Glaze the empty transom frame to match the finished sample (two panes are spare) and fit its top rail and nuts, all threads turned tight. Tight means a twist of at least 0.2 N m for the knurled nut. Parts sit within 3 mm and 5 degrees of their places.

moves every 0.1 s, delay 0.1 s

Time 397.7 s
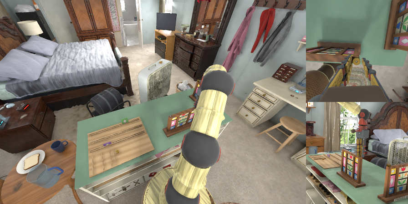C543 R599672424501600500582499557034e559560336

R500498498501445500500
R500498498500445500500
R500498499500445500500
R499498499500445500500
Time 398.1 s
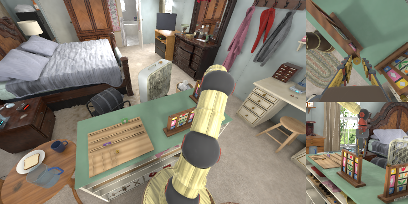C543 R599672424501600500516500599034e559560336

R499498498501446500500
R500498498501446500500
R500498498500457500500
R500498499500478500500
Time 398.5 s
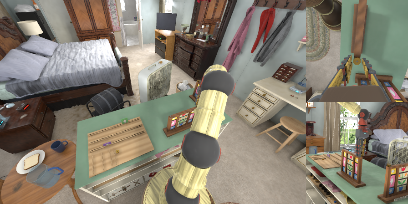C543 R599672424500600500440500580034e559560336

hold
R500498498
hold
hold
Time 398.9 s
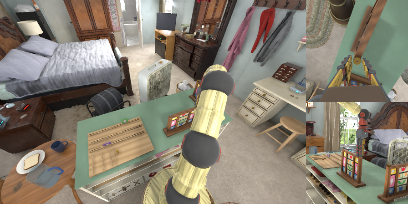C543 R599672424500600500425500567034e559560336

R500498498500500500466
hold
hold
hold
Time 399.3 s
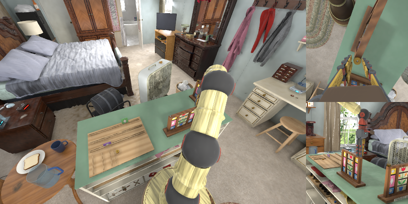C543 R599672424500600500425500567033e559560336

hold
hold
hold
hold
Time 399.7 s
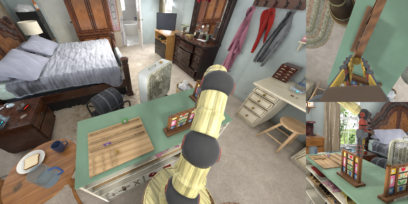C543 R599672424500600500425500567024e559560336

R500498497500504500500
R500498497500523500500
R500498497500543500500
R500498498500553500500
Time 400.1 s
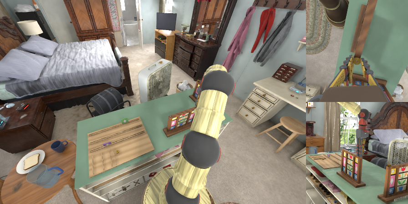C543 R599672424500600500442500581024e559560336

R500498498500555500500
R500498498500555500500
R500498498500555500500
R500498499500555500500
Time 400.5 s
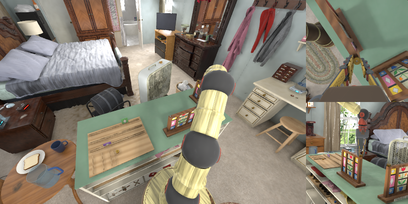C543 R599672424501600501518499598024e559559336

R500498499500555500500
R500498499500555501500
R500498499500555501500
R500498500500555500500
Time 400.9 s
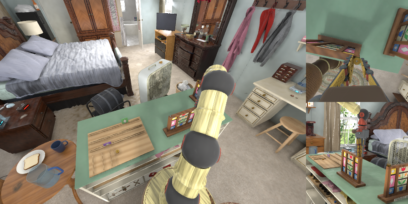C543 R599672424501600501584499555024e559559336

R500498500500555500500
R501498500500555500500
R501498500501556500500
R501498500501556500500
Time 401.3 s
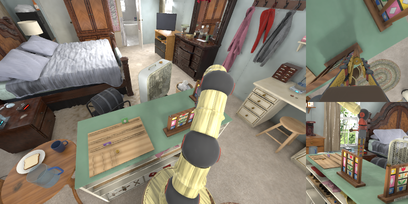C543 R599672424501600499597499477024e559560337

R501498500501555500500
R502498500501555500500
R502498500501555500500
R502498500501555500500
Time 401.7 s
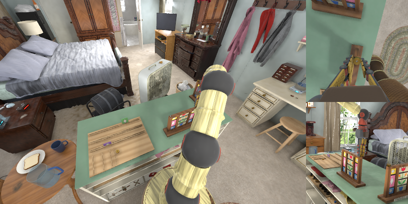C543 R599672424500600500550500413024e559560337

R502498500500555500500
R502498500500555499500
R503498499500555499500
R503498499500555499500
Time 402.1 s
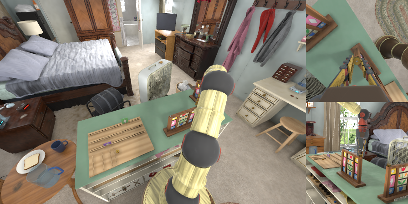C543 R599672425500600500472500404024e560560337

R503498499500555499500
R502499498500555499500
R502499498500555499500
R502499498500555499500
